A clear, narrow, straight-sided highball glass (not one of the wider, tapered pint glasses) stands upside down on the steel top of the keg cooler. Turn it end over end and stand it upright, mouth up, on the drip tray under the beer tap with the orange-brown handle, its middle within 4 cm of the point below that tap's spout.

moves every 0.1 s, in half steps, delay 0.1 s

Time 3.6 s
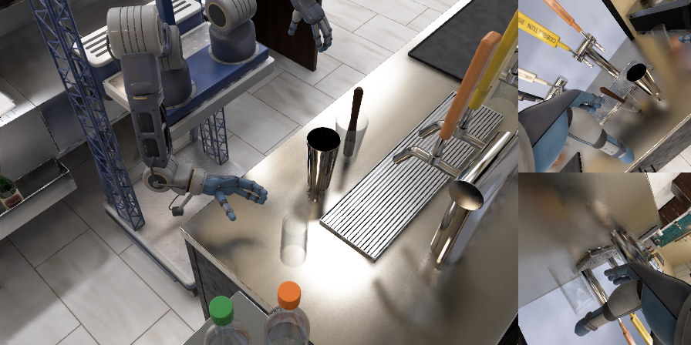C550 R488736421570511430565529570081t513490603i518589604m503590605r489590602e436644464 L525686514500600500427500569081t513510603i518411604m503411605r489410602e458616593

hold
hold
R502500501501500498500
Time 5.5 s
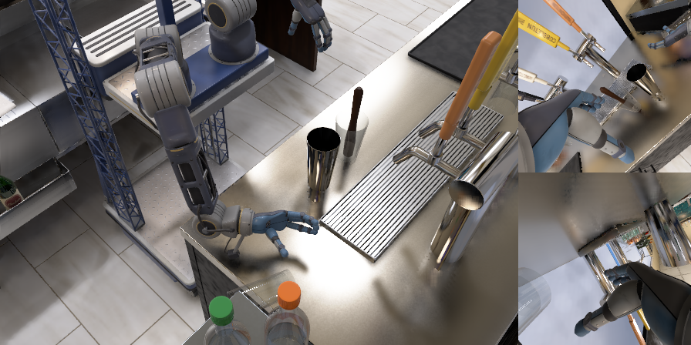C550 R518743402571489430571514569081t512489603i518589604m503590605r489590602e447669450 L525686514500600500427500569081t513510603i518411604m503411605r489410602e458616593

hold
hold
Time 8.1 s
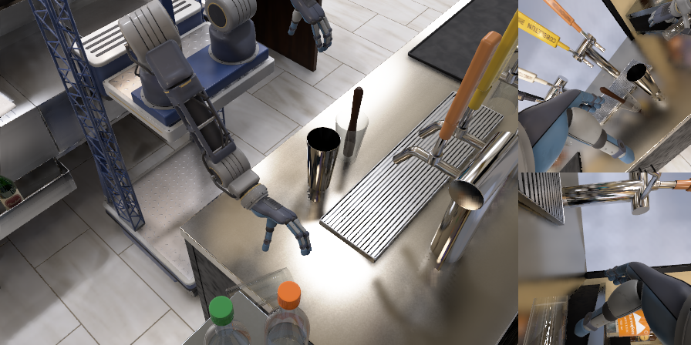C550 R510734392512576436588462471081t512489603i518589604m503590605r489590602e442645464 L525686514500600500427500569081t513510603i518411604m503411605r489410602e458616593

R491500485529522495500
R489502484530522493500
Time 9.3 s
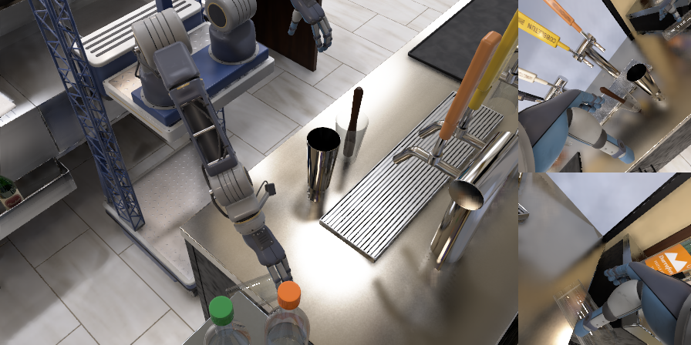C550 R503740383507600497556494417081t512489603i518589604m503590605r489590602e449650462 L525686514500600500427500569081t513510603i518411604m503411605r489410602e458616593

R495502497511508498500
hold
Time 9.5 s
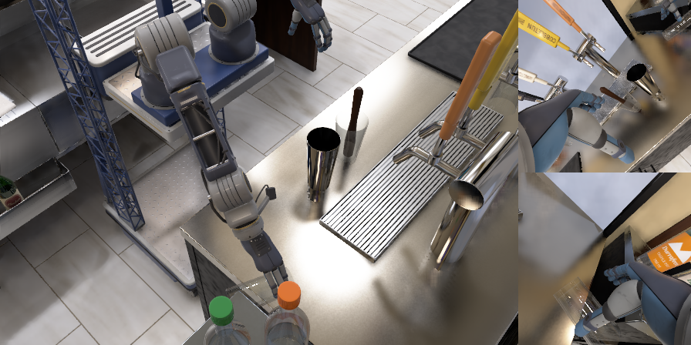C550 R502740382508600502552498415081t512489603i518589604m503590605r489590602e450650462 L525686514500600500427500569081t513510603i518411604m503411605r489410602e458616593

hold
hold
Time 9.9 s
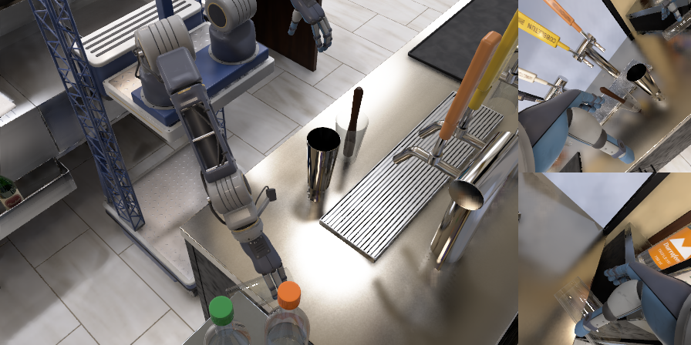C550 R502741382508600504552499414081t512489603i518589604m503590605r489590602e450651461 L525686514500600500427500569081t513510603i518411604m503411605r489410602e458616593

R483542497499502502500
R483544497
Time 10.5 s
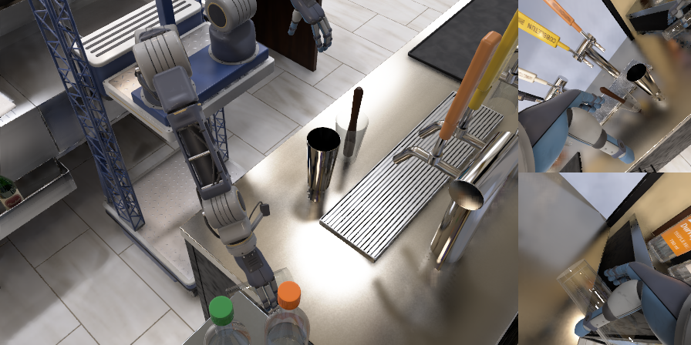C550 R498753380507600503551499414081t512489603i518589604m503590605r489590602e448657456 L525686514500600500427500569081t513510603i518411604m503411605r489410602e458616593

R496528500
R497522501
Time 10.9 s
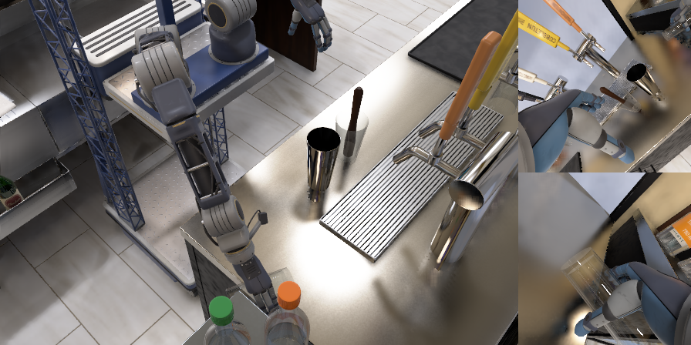C550 R497760380507600503551499414081t512489603i518589604m503590605r489590602e447662453 L525686514500600500427500569081t513510603i518411604m503411605r489410602e458616593

R499502502
R499500502
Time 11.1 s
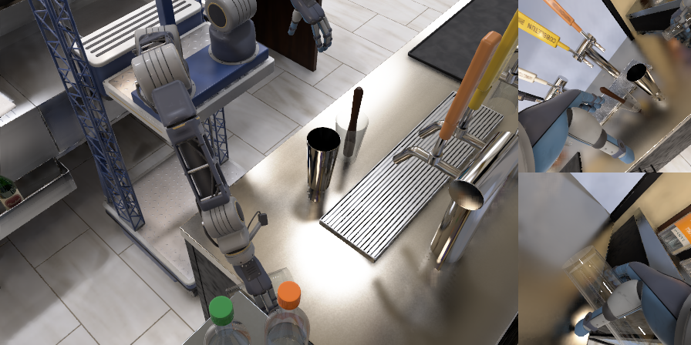C550 R497761380507600503551499414081t512489603i518589604m503590605r489590602e447662453 L525686514500600500427500569081t513510603i518411604m503411605r489410602e458616593

hold
hold
Rt500505501i500495501m500495500r500495500
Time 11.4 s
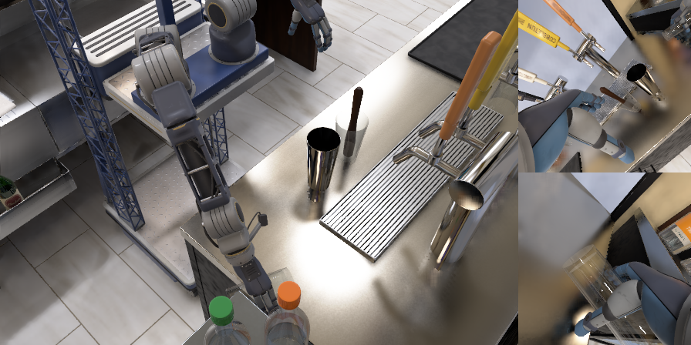C550 R497761380507600503551499414081t512489603i518589604m503590605r489590602e447662453 L525686514500600500427500569081t513510603i518411604m503411605r489410602e458616593

hold
Rt500505501i500494501m500495500r500495500
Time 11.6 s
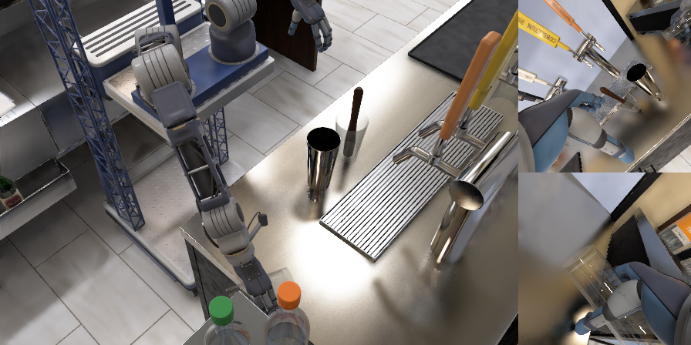C550 R497761380507600503551499414079t513493604i518585605m503586605r490586602e447662453 L525686514500600500427500569081t513510603i518411604m503411605r489410602e458616593

Rt500507500i500495500m500495500r500495500
Rt500506500i500495500m500495500r500495500
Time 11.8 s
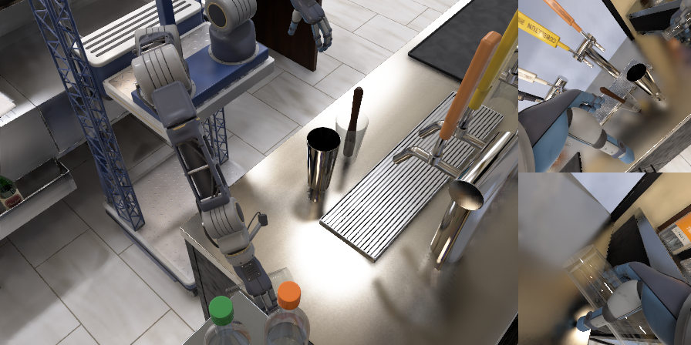C550 R497761380507600503551499414076t513495604i518582606m503584605r490584602e447662453 L525686514500600500427500569081t513510603i518411604m503411605r489410602e458616593

Rt500505500i500496500m500495500r500495500
Rt500505500i500496500m500495500r500495500
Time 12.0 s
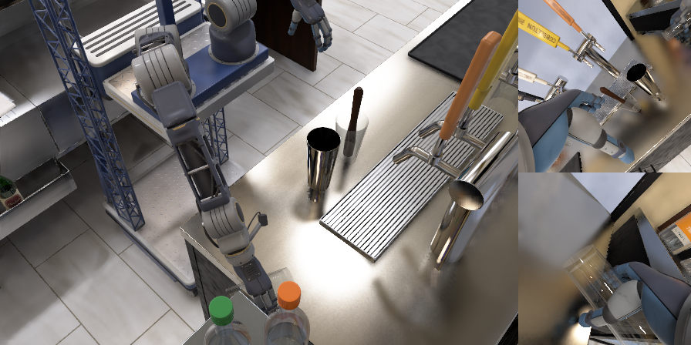C550 R497761380507600503551499414067t513500604i518579605m503581605r490581602e447662453 L525686514500600500427500569081t513510603i518411604m503411605r489410602e458616593

Rt500506500i500496500m500495500r500495500
Rt500506500i500501500m500495500r500495500
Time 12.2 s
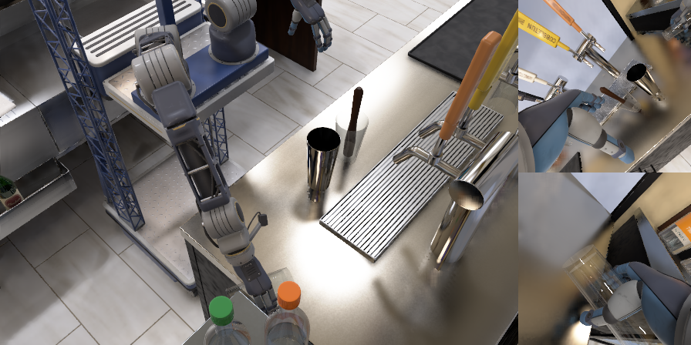C550 R497761380507600503551499414062t513502604i518577605m503578605r490577602e447662453 L525686514500600500427500569081t513510603i518411604m503411605r489410602e458616593

Rt500505500m500495500r500495500
Rt500505500m500495500r500495500
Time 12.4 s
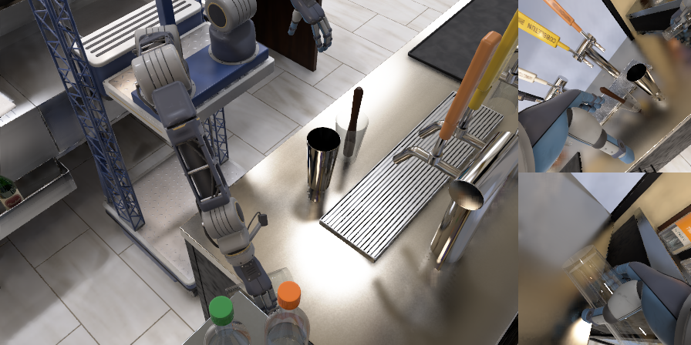C550 R497761380507600503551499414056t513507604i518578606m503574605r490574602e447662453 L525686514500600500427500569081t513510603i518411604m503411605r489410602e458616593

Rt500505500m500495500r500495500
Rt500499500m500495500r500495500
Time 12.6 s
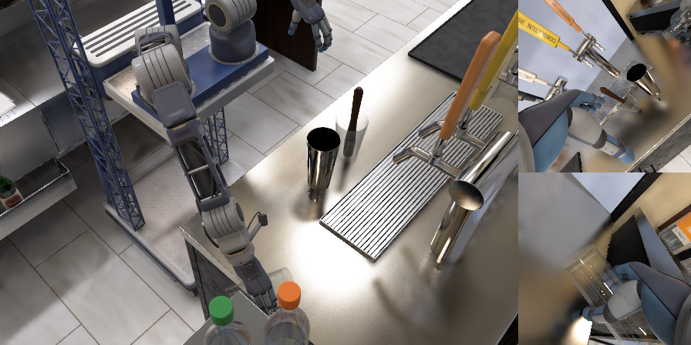C550 R497761380507600503551499414053t513509604i518578605m504571605r490570602e447662453 L525686514500600500427500569081t513510603i518411604m503411605r489410602e458616593

Rt500498500m500498500r500495500
Rt501517498i500491500m500496499r500501500
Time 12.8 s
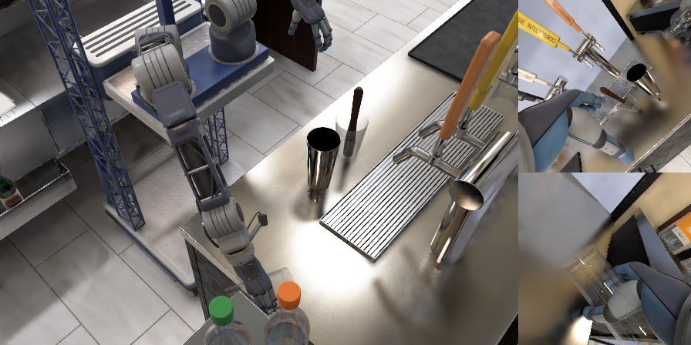C550 R497761380507600503551499414053t513508604i518578605m503570605r490569602e447662453 L525686514500600500427500569081t513510603i518411604m503411605r489410602e458616593

Rt502536491i500480500m500492498r500501500
Rt504546483i499474498m500487497r500498500
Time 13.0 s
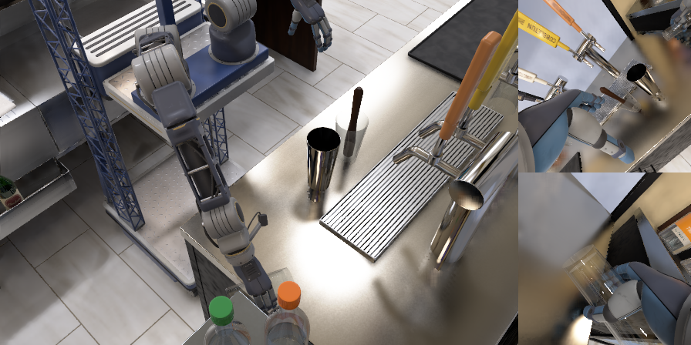C550 R497761380507600503551499414048t513512604i518575605m503570605r490569602e447662453 L525686514500600500427500569081t513510603i518411604m503411605r489410602e458616593

Rt504541484m500485497r500492499
Rt504542482i499474496m500482495
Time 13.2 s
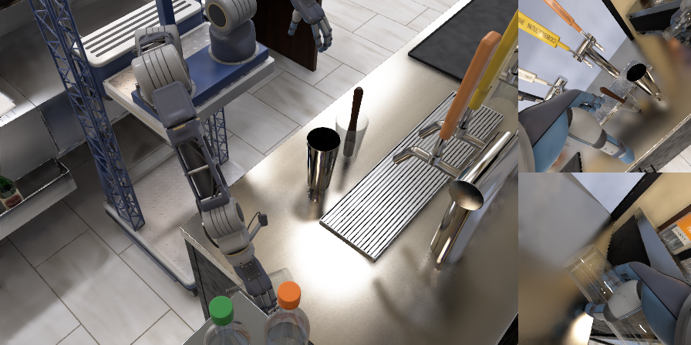C550 R497762380507600503551499414045t513514604i517574605m503570605r489569602e447663453 L525686514500600500427500569081t513510603i518411604m503411605r489410602e458616593

R501490506r501492499
R508484510m501483496r501492499
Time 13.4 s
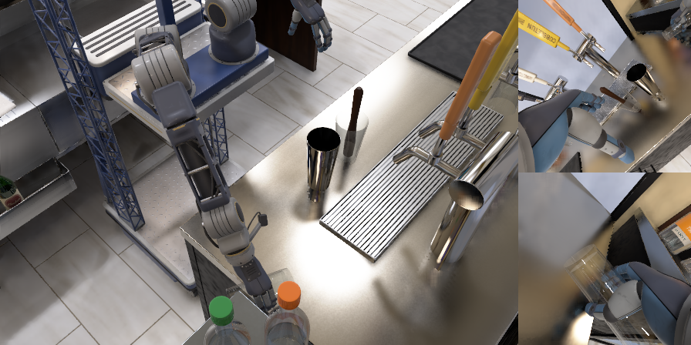C550 R497761380507600503551499414044t513514604i517572605m503569605r489569602e447662453 L525686514500600500427500569081t513510603i518411604m503411605r489410602e458616593

R518476521493494500500
R526474530486486500500
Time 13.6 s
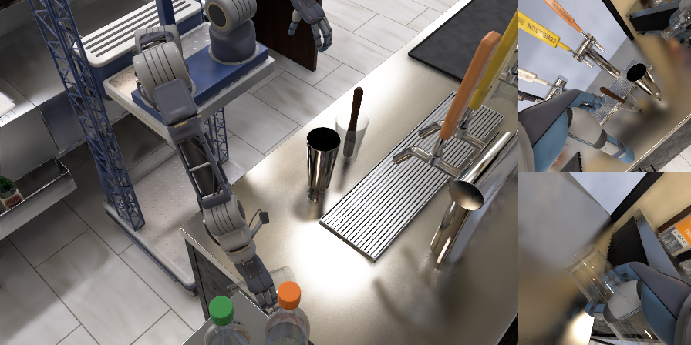C550 R498760381507600503551499414043t513514604i517572605m503568605r490569602e447661454 L525686514500600500427500569081t513510603i518411604m503411605r489410602e458616593

R525472532480482502500
R522476528476478501500
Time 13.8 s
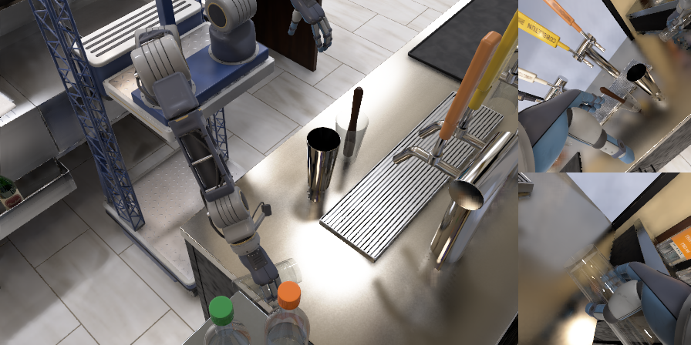C550 R501757384507600497556493418043t513514604i517572605m503568605r490569602e447659455 L525686514500600500427500569081t513510603i518411604m503411605r489410602e458616593

R521478527476476501500
R520480529477476499500
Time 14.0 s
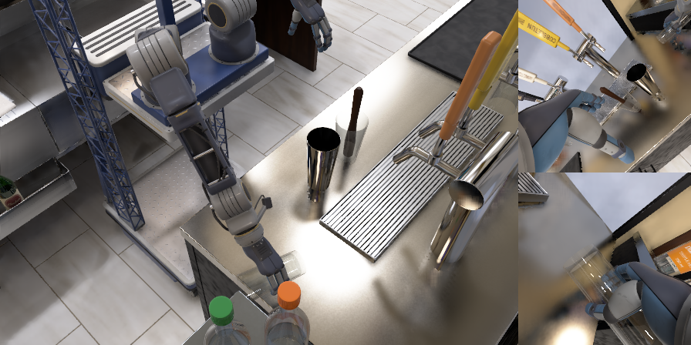C550 R504755387507599486565485425043t513514604i517572605m503568605r490569602e444656456 L525686514500600500427500569081t513510603i518411604m503411605r489410602e458616593

R525474532475478498500
R526468533477478499500e482488505
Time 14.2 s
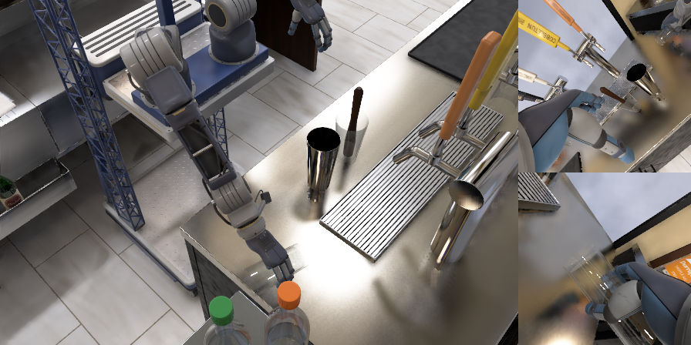C550 R505753390509598480569480431043t513514604i517572605m503568605r490569602e442655456 L525686514500600500427500569081t513510603i518411604m503411605r489410602e458616593

R527464532483482501500e493482512
R522466528488488500500e503480514
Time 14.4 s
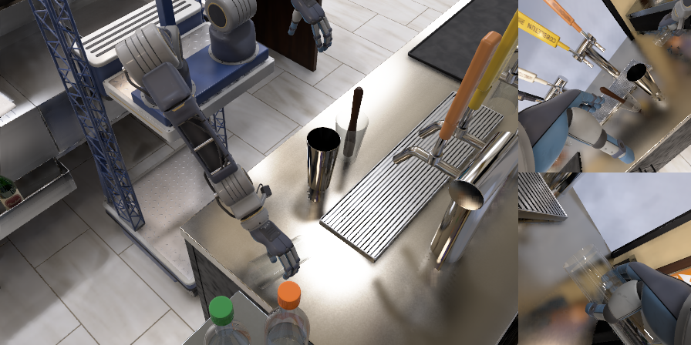C550 R509750393510596473574474438043t513514604i517572605m503568605r490569602e441654457 L525686514500600500427500569081t513510603i518411604m503411605r489410602e458616593

R514476519e505486510
Re502496504
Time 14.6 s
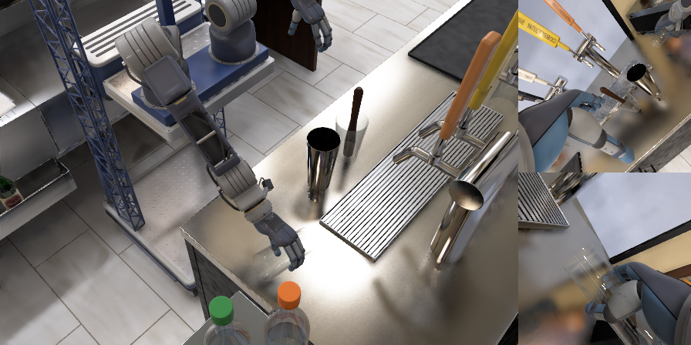C550 R511747395512595470577472442043t513514604i517572605m503568605r490569602e441651459 L525686514500600500427500569081t513510603i518411604m503411605r489410602e458616593

R501496503500500500500
R499496502
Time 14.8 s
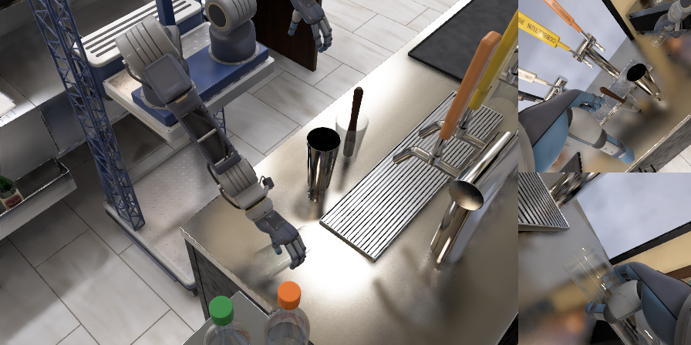C550 R511747396512595470577472442043t513514604i517572605m503568605r490569602e441651459 L525686514500600500427500569081t513510603i518411604m503411605r489410602e458616593

R501494503497498501500
R507484511490492501500
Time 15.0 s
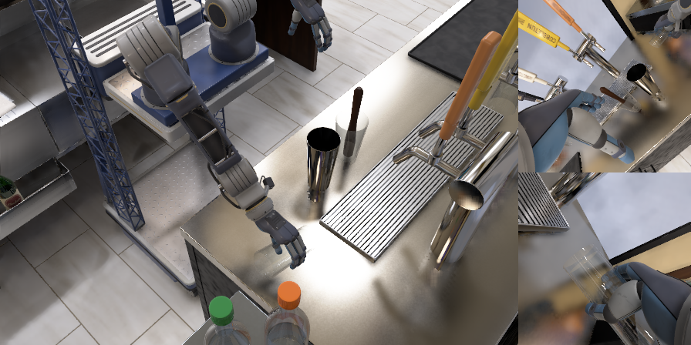C550 R511746396512595469577472442043t513514604i517572605m503568605r490569602e441651459 L525686514500600500427500569081t513510603i518411604m503411605r489410602e458616593

R518474521483484501500
R523470524477478502500
